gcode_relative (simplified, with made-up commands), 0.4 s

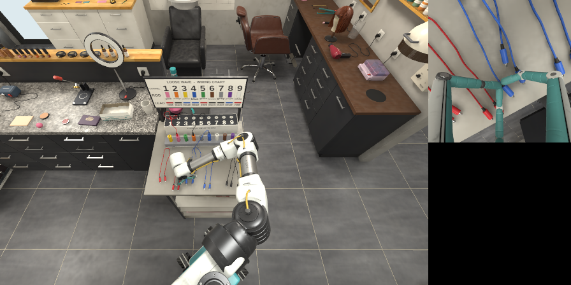R 483 -210 876, 0 -3 -100, -96 29 -1, 1, tips 0 -2 166, 12 3 168, -6 3 166. Base. Head -42 57. Camera 28 -58 2043, 40 -35 -85, -66 -75 0

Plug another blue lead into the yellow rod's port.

G91 G1 X46.6 Y-11.3 Z45.3 A-6.3 B-9.2 C1.1 S0.0
M100 (thumb) 0.0 2.5 -1.4
M100 (index) -3.7 -2.4 -3.0
M100 (middle) 3.2 -1.6 -2.1
